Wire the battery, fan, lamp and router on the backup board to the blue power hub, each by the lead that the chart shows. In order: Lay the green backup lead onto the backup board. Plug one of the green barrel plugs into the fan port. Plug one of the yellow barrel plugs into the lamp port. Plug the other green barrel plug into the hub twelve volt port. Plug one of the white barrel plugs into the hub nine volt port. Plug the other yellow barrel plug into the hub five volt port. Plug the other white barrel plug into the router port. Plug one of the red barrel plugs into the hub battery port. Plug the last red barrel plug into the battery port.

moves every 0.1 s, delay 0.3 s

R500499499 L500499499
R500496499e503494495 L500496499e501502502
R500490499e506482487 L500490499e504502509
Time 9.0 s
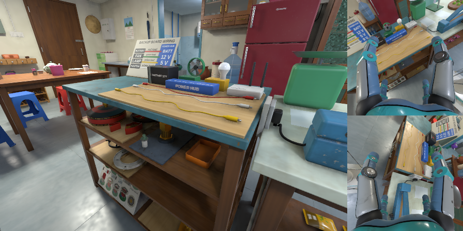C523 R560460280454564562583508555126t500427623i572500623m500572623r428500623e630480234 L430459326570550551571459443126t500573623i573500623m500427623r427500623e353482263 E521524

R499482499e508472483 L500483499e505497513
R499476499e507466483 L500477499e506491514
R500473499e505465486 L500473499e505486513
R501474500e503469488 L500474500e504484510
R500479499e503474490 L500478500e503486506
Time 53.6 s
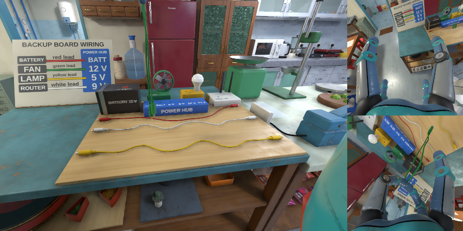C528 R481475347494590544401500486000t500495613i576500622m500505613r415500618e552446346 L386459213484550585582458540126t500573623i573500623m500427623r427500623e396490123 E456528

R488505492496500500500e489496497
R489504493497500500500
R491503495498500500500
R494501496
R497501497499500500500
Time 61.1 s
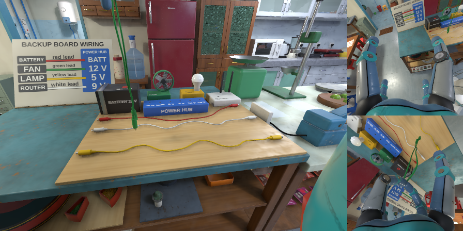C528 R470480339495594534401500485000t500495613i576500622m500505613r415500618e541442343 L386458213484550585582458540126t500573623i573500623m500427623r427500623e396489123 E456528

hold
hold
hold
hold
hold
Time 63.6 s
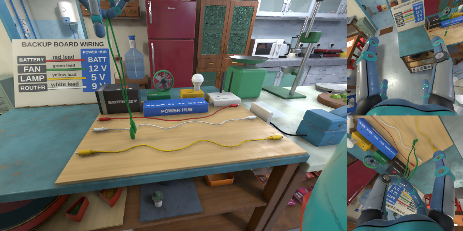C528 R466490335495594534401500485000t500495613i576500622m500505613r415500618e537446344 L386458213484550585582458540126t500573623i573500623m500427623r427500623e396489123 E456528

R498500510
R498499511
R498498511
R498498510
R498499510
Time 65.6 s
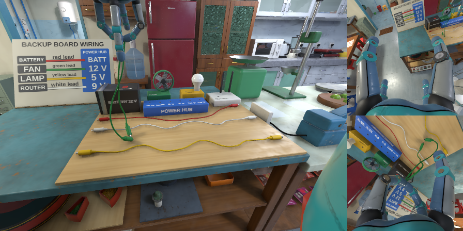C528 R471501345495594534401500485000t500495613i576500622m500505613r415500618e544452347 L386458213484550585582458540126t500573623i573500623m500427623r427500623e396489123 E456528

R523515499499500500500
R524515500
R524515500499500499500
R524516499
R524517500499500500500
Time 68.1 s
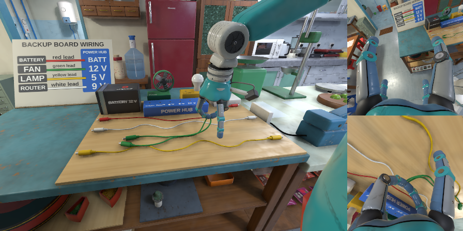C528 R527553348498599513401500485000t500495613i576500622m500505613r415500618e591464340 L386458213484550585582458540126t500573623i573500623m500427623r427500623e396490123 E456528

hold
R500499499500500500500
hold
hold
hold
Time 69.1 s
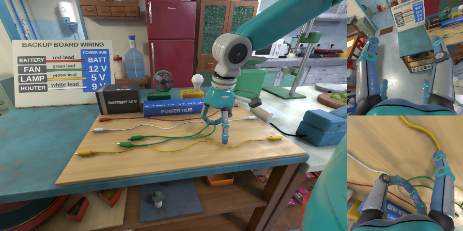C528 R530558349498599511401500485000t500495613i576500622m500505613r415500618e592465340 L386459213484550585582458540126t500573623i573500623m500427623r427500623e396490123 E456528

Rt500481502i511500492m500521502
Rt500490501i508500493m500512501
Rt500497499r497500497
Ri504500497
Rr496500497
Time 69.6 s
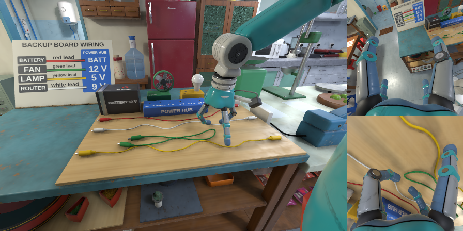C528 R530558349498599511401500485032t500476612i591500613m500522611r410500614e592465340 L386459213484550585582458540126t500573623i573500623m500427623r427500623e396490123 E456528

hold
Rr497500497
Rr497500497
Rr497500497
Rr497500497
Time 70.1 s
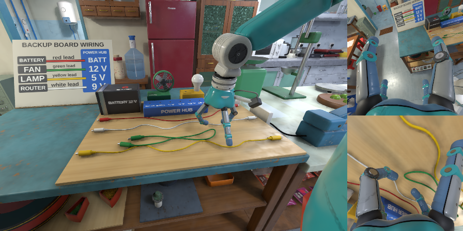C528 R530558349498599511401500485040t500473611i597500608m500527611r409500613e592465340 L386459213484550585582458540126t500573623i573500623m500427623r427500623e396490123 E456528

R501498500
R501496500
R500491500r496500497
R500486500
R500480500
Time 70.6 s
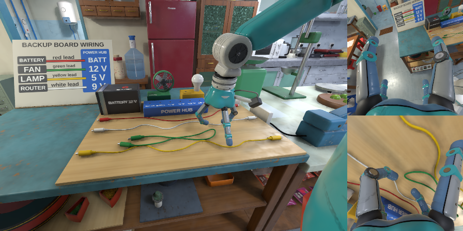C528 R530558349498599511401500485040t500473611i596500608m500527611r409500613e592465340 L386459213484550585582458540126t500573623i573500623m500427623r427500623e396490123 E456528

R500474500r497500497
R500472499r497500497
R500472499
R500477499r498500498
R500484500
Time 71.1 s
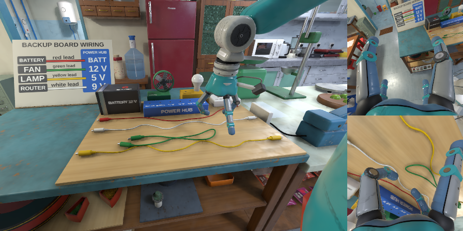C528 R530548349498599511401500485040t500473611i596500608m500527611r406500611e594461338 L386459213484550585582458540126t500573623i573500623m500427623r427500623e396490123 E456528

R501491500
R500496500r498500498
hold
Rr498500498
Rr496500496
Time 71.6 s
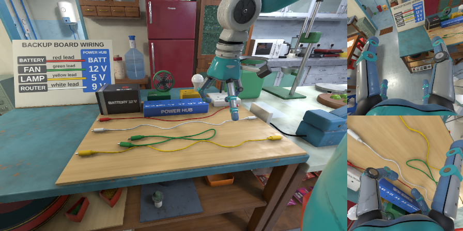C528 R530539349498599511401500485040t500473611i596500608m500527611r407500612e597456335 L386459213484550585582458540126t500573623i573500623m500427623r427500623e396490123 E456528

hold
Rr497500497
Rt500495505i497500503m500505505r500500499
Rt500481512i489500508m500519512r507500505
Rt500469513i481500512m500531513r514500508
Rt500463507i480500512m500536508r516500508
Rt500472501i485500508m500526502r511500505
Rt500483498i492500504m500518498r505500501
Rr500500499
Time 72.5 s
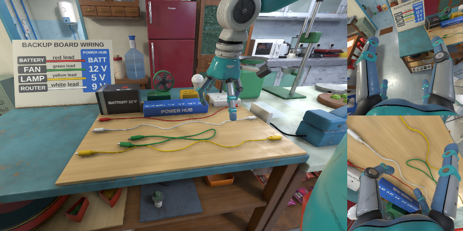C528 R530540349498599511401500485072t500457622i587500615m500543622r416500618e597456335 L386459213484550585582458540126t500573623i573500623m500427623r427500623e396490123 E456528

Rr497500498
Rt500504500i495500500m500497499r500500497
R499498499500502500500t500513500i487500500m500489500r508500497
R496499499499505500500m500488500r508500497
R492499499498509499500t500510500i489500500m500489500
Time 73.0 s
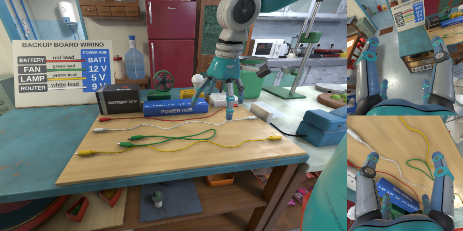C528 R530540349498599511401500485126t500428623i573500623m500572623r432500626e597456335 L386459213484550585582458540126t500573623i573500623m500427623r427500623e396490123 E456528

R489499498498513498500t500507500i489500500m500489500r508500499
R487499498497516498500i488500500m500489500r510500500
R485499498497518498500t500505500i488500500m500489500r511500500
R484499498497518498500t500505500i488500500m500489500r511500500
R484500497497519499500t500507500i488500500m500489500r511500500
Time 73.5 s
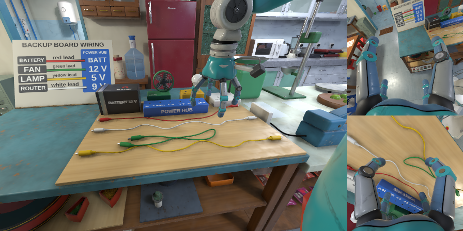C528 R527539348501600508400501498101t500442623i558500623m500557623r441500623e593458338 L386459213484550585582458540126t500573623i573500623m500427623r427500623e396490123 E456528

R484500497496519499500t500508500i488500500m500488500r511500500
R485500497496519499500t500508500i488500500m500488500r512500500e484502507
R484500498496519499500t500508500i488500500m500488500r512500500
R484500498496518500500t500510500i488500500m500487500r513500500
R485501497497518500500t500512500i487500500m500487500r513500500
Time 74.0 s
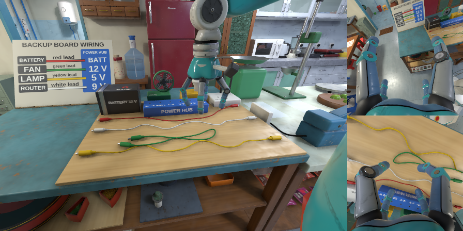C528 R518540347506600500405506532076t500452623i540500623m500541624r457500624e584462343 L386459213484550585582458540126t500573623i573500623m500427623r427500623e396490123 E456528

R485501497497519500500t500512500i494500500m500494500r512500500
R484501497496519501500t500513500i494500500m500494500r507500500
R485501497496519501500t500512499r505500499
R486501498496519501500t500508497i486500495m500486495r513500495
R485501498496518502500t500503500i499500500m500498500r502500500
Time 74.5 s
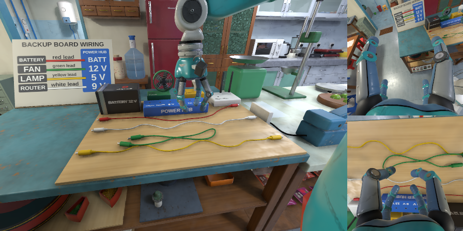C528 R509540345506599491423510563044t500467623i524500624m500524624r474500624e576464346 L386458213484550585582458540126t500573623i573500623m500427623r427500623e396489123 E456528

R484502497497518502500t500506498i490500496m500490496r510500496
R485502497497519502500t500514494i483500490m500483490r517500490
R485502497497519502500t500501500i501500500m500501500r499500500
R485502497497518502500t500496503i509500504m500509504r491500504
R485502497497518503500
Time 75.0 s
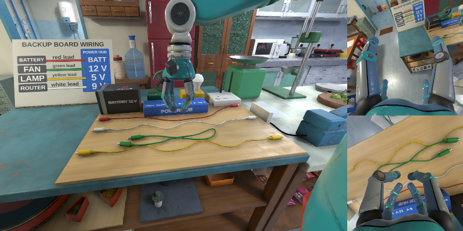C528 R501542344499599483449514585024t500479622i517500622m500517622r483500622e571468348 L386458213484550585582458540126t500573623i573500623m500427623r427500623e396489123 E456528

R485502498497519503500i508500503m500508503
R485502497497519503500t500499500
R485502497497519503500e495500501
R485503497498519504500e495500501
R485503497498519504500e498505500
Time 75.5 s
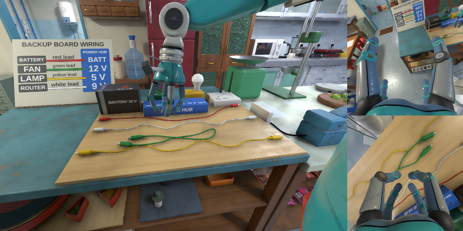C528 R492543342488597479482518597026t500479623i519500623m500519623r481500623e568470348 L386458213484550585582458540126t500573623i573500623m500427623r427500623e396489123 E456528

R486503496498518504500e499507500
R486503497499518504500e497504500
R486505496499519504500e495504501
R485503497499519504500
R487503497499517503500
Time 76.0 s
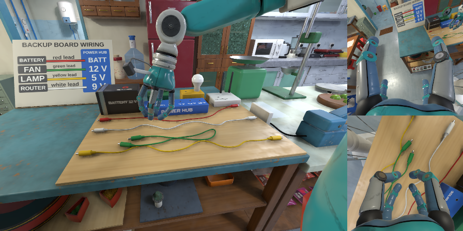C528 R483546341475595481515523596028t500479623i521500623m500521623r480500623e566473349 L386459213484550585582458540126t500573623i573500623m500427623r427500623e396490123 E456528

R488500497500514503500
R492502497500510502500
R495501498500506502500
R498500499500503501500
hold
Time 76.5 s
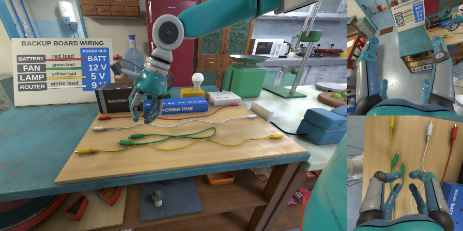C528 R475547339465593490544526586028t500479623i521500623m500521623r480500623e563473349 L386457213484550585582458540126t500573623i573500623m500427623r427500623e395488123 E456528

hold
R500501499500499500500
R498505498
R496512496500498500500
R494516494500497500500
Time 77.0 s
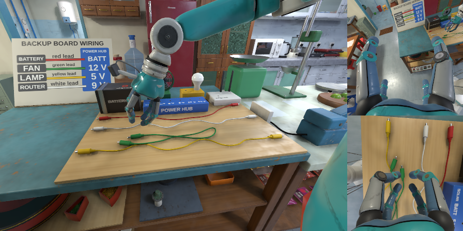C528 R474547339463592492548527583028t500479623i521500623m500521623r480500623e562474349 L386457213484550585582458540126t500573623i573500623m500427623r427500623e396489123 E456528

R494517495
R496516496500498500500
R498513497
R499509498
R500506499
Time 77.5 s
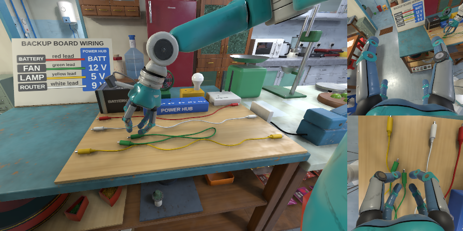C528 R471554337463592490546527585028t500479623i521500623m500521623r480500623e559479349 L386457213484550585582458540126t500573623i573500623m500427623r427500623e396489123 E456528

R501503500
hold
hold
Rt500505500i495500500m500496501r504500501
R501501499t500511500i489500500m500490501r510500501
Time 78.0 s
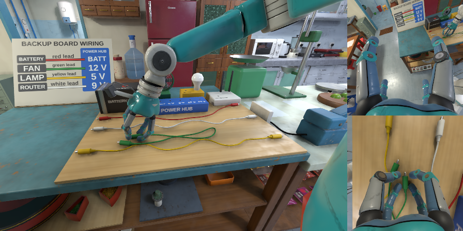C528 R470559336463592490544527585027t500479623i521500623m500520623r481500623e557482349 L386457213484550585582458540126t500573623i573500623m500427623r427500623e395489124 E456528

Rt500507497i489500495m500490496r510500496
Rt500514491i477500485m500478486r522500486
Rt500520484i470500473m500467471r533500471
Rt500520484i471500474m500466469r535500468
Rt500515489i478500482m500468472r535500469
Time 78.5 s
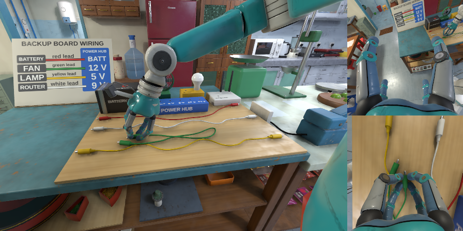C528 R470559336463592490544527585015t500487623i513500623m500516624r485500624e557482349 L386457213484550585582458540126t500573623i573500623m500427623r427500623e395489123 E456528

Rt500514490i481500485r533500471
hold
hold
Rt500504503i497500502
hold
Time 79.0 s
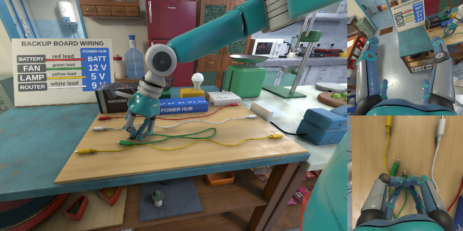C528 R470559336463592490544527585006t500493617i502500614m500513621r487500621e557482349 L386457213484550585582458540126t500573623i573500623m500427623r427500623e395489123 E456528

Rt500503504
Rt500503502i492500499
Rt500505502i492500499
Rt500508500i492500499
hold
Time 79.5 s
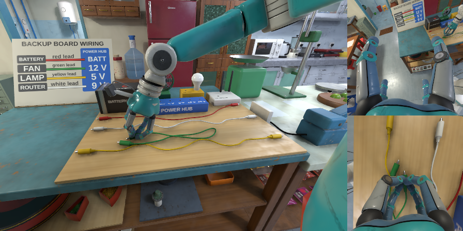C528 R470558336462592490544527585007t500492622i505500618m500513621r486500621e557482349 L386457213484550585582458540126t500573623i573500623m500427623r427500623e395489124 E456528

Rt500503497i500500502
R502506501t500504494i499500502
Rt500501495i497500501
Rt500505492i495500500
Rt500509492i493500498
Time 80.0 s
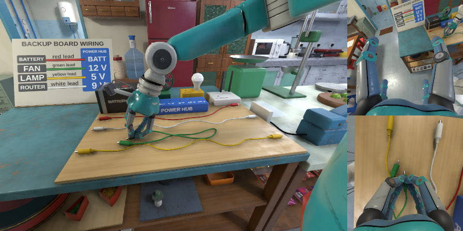C528 R470558336462592490544528585007t500492625i506500621m500513621r486500621e557481349 L386457213484550585582458540126t500573623i573500623m500427623r427500623e395489124 E456528

Rt500512493i489500495
Rt500513497i486500492
R502502500t500501504i496500497
R502502500t500505502
R502500501t500505501i496500496
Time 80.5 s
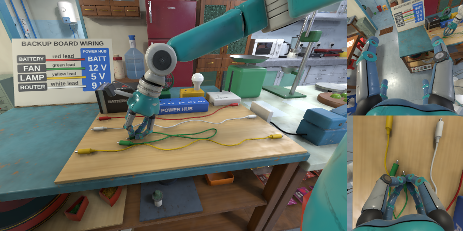C528 R470558336462592490544527585005t500494619i509500625m500513621r486500621e557482349 L386457213484550585582458540126t500573623i573500623m500427623r427500623e395489124 E456528

R502495502501500498500t500505501i496500497
R502490504502498498500i496500498
R501484506504496497500t500503498
R501482511507494495500t500501496m500467471
R501483514509491494500
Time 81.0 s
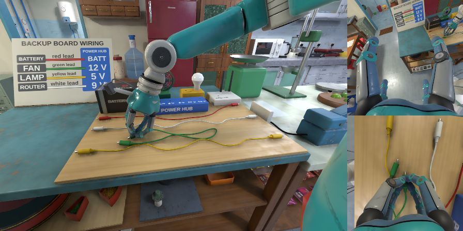C528 R471557336464593490544526586004t500496624i509500624m500513622r487500621e557481349 L386457213484550585582458540126t500573623i573500623m500427623r427500623e396489123 E456528

R501485517510489493500
R502486518511489492500t500499500e487486500
R502487518511489491500t500500501e486486500
R501487518512489491500
R502489518512488492500t500501501
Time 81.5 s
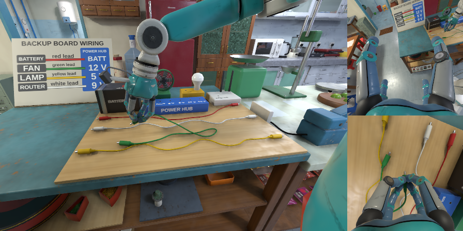C528 R471549344474597500532509594005t500495622i509500624m500513621r487500621e555475350 L386458213484550585582458540126t500573623i573500623m500427623r427500623e396489123 E456528

R501487519511488492500t500502501
R502489518511489492500
R502490517512489492500
R502490518512488492500
R502491519511488492500
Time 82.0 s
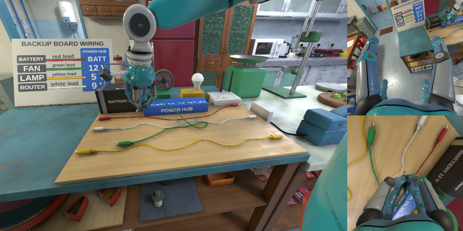C528 R472543355488598517510484598005t500495623i509500624m500513621r487500621e549469349 L386458213484550585582458540126t500573623i573500623m500427623r427500623e396489123 E456528

R502492518511489492500
R502492517512489492500
R502492518512488491500
R502493518511488491500
R502494518511489492500e494492498
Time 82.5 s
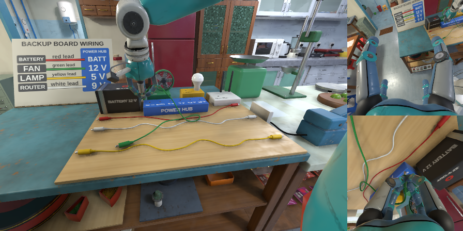C528 R473539365497593536485464592005t500495624i509500624m500513621r487500621e544465349 L386458213484550585582458540126t500573623i573500623m500427623r427500623e396489123 E456528

R503494518512489492500e496495499
R502494518512488492500e496496499
R502495518511488492500e496497499
R503497517511489492500
R503496518512489492500
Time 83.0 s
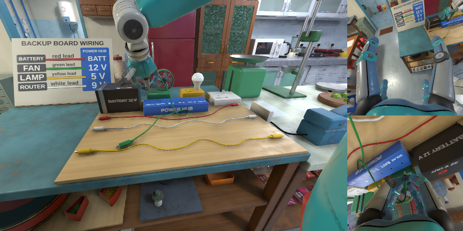C528 R474536376500583556459450576005t500495624i509500624m500513621r487500621e542463348 L386458213484550585582458540126t500573623i573500623m500427623r427500623e396489123 E456528

R503497518511488492500
R503497518511488492500
R503498516510490493500
R502499514509492494500
R502499510507494496500
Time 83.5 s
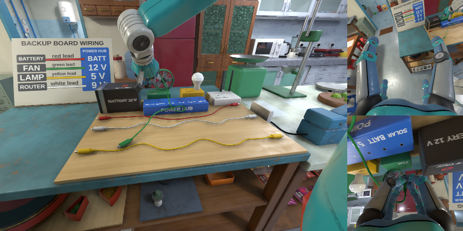C528 R475534387498570572436444553005t500495624i509500624m500513621r487500621e541461348 L386457213484550585582458540126t500573623i573500623m500427623r427500623e395488123 E456528

R502499505504496497500
R501499502
hold
hold
hold
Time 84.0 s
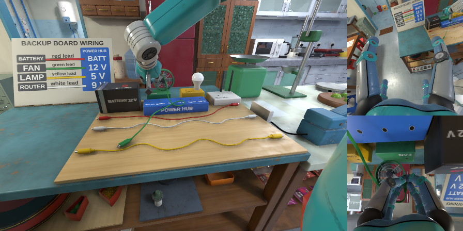C528 R476533393494561579425445537005t500495624i509500624m500513621r487500621e541462348 L386457213484550585582458540126t500573623i573500623m500427623r427500623e395488123 E456528

R500500501
R500502504500499500500
R499506508
R499509512
R498512512
R498512511
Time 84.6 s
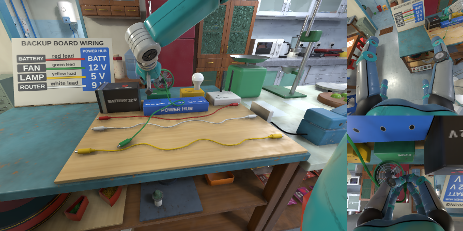C528 R476535394494561579425445536005t500495624i509500624m500513621r487500621e541463348 L386457213484550585582458540126t500573623i573500623m500427623r427500623e395488123 E456528

R499510508
R500508504499500501500
R500507501
R500506500e495501499
R500505499e496501499
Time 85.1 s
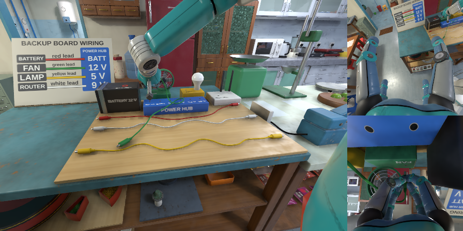C528 R475541400494561579425445537005t500495624i509500624m500513621r487500621e538468348 L386457213484550585582458540126t500573623i573500623m500427623r427500623e395488123 E456528

R500503500
R501502500
R501503499t500500498
Rt500500496
Rt500499495
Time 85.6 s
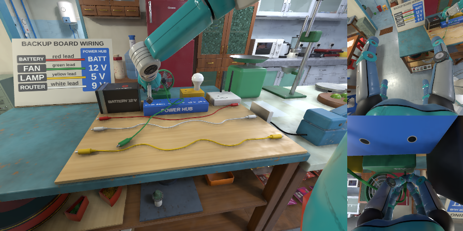C528 R474544400493561579426444537005t500495624i509500624m500513621r487500621e537470348 L386458213484550585582458540126t500573623i573500623m500427623r427500623e396489124 E456528

Rt500500495
Rt500501499
Rt500501502
R501500499
R501497498
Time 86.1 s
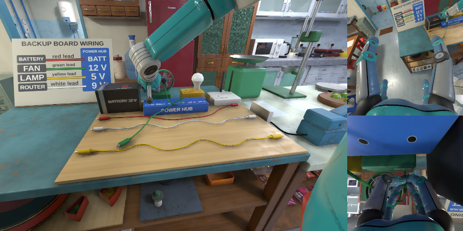C528 R474545401493561579426444537006t500494619i508500624m500513621r487500621e537470348 L386458213484550585582458540126t500573623i573500623m500427623r427500623e396489123 E456528

R502495498496500499500
R501494499494500499500
R501498499
R501502499498500500500
R500503499
R500502499
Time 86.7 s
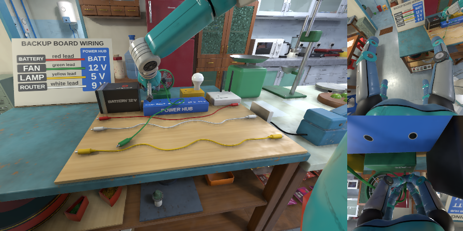C528 R475544400494565576425447539005t500494621i509500624m500513621r487500621e538469348 L386457213484550585582458540126t500573623i573500623m500427623r427500623e396489123 E456528

hold
hold
R501505499500500501500
R501508499501500501500
R502510498501500501500
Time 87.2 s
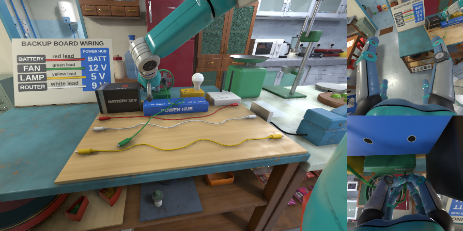C528 R475545400494566575425447540006t500494621i509500624m500513621r487500621e538469348 L386458213484550585582458540126t500573623i573500623m500427623r427500623e396489123 E456528

R502512498t500501501
Rt500502502
R501510499
Rt500502502
R501506500
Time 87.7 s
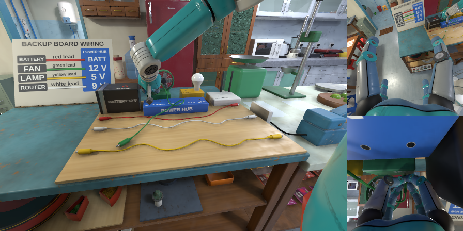C528 R474546400492564577427444539005t500494622i509500624m500513621r487500621e537471348 L386458213484550585582458540126t500573623i573500623m500427623r427500623e395489124 E456528

R501503500t500503499
R501499501500500500500
R500497501500500500500
R500496501
R501495501t500500498
